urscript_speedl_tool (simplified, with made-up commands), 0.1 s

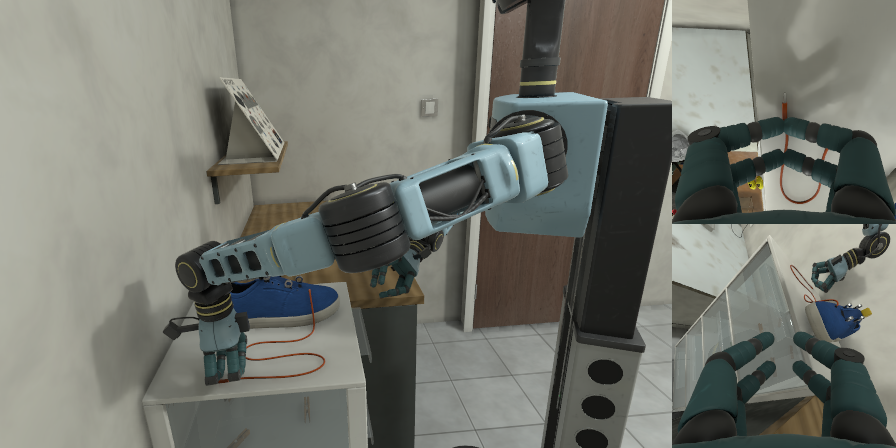R 96 491 923, -65 31 -69, -59 -78 21, 19, tips 19 -18 131, 19 18 131, -19 18 131, -19 -18 131. L -210 489 605, 7 100 1, -9 0 100, 0, tips 19 6 109, 19 -7 109, -19 -6 109, -19 6 109. Base. Camera 500, -2 33 95, 100 5 0

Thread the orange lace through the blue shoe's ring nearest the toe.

right: speedl(in_tool([0.000, 0.000, 0.000, 0.00, 0.00, 0.00]), a=5)
right: rq_move(212)
right: set_thumb([0.000, 0.000, 0.000])
right: set_index([0.000, 0.000, 0.000])
right: set_middle([0.000, 0.000, 0.000])
right: set_ring([0.000, 0.000, 0.000])
left: speedl(in_tool([0.000, 0.000, 0.000, 0.00, 0.00, 0.00]), a=5)
left: rq_move(255)
left: set_thumb([0.000, 0.020, -0.001])
left: set_index([0.000, -0.018, 0.001])
left: set_middle([0.000, -0.020, 0.003])
left: set_ring([0.000, 0.026, 0.000])
set_base([0.000, 0.000, 0.00])
